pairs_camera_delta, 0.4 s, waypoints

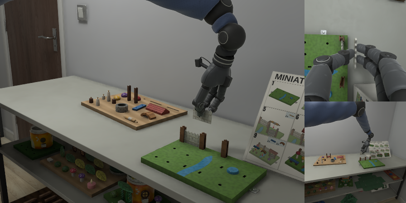R 168 28 1064, -22 80 56, 71 -26 65, 0, tips 0 -11 176, 15 10 178, -15 11 178. Base. Camera 475, 2 -95 -30

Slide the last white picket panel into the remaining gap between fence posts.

position x=+27 y=+33 z=-78 rotation rx=-0.5 ry=-0.9 rz=-0.4 grip=+1 thumb thumb_x=+0 thumb_y=+11 thumb_z=-5 index index_x=+0 index_y=-10 index_z=-4 middle middle_x=+0 middle_y=-8 middle_z=-3 | base forward=+0 left=+0 turn_left=+0.0
